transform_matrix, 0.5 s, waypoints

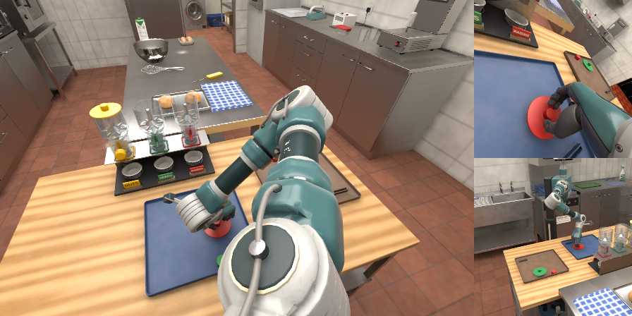R 269 -443 34, 0 0 -100, -13 -99 0, 31, tips 15 24 124, 24 69 125, 6 70 125, -10 40 66, -21 40 59. Base. Head -71 42. Camera 79 -85 674, 24 -70 -67, -95 -32 0
matrix: 0.991 -0.133 -0.002 0.269 -0.133 -0.991 0.004 -0.443 -0.003 -0.004 -1.000 0.034; gripper: 0.031; thumb: 0.015 0.024 0.124; index: 0.024 0.069 0.125; middle: 0.006 0.070 0.125; ring: -0.010 0.040 0.066; little: -0.021 0.040 0.059
base: 0.000 0.000 0.000
head: -1.242 0.732

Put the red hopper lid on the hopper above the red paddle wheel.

matrix: 0.991 -0.133 -0.002 0.268 -0.133 -0.991 0.005 -0.443 -0.003 -0.004 -1.000 0.032; gripper: 0.015; thumb: 0.015 0.032 0.124; index: 0.024 0.061 0.125; middle: 0.006 0.061 0.125
head: -1.240 0.732
